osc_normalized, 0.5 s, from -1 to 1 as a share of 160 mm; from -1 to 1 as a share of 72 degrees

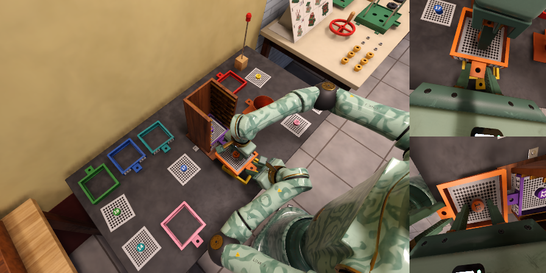R 511 27 108, 0 0 -100, 100 -3 0, 42. L 427 30 101, 63 -2 -77, -4 -100 0, 31. Base. Camera 355 352 895, 34 -33 -88, -71 -70 -1

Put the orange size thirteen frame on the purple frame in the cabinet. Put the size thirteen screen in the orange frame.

[0.002, 0.001, 0.211, 0.000, 0.000, 0.000, 0.23, 0.001, 0.000, 0.002, -0.007, -0.004, 0.000, 0.72, 0.000, 0.000, 0.000]
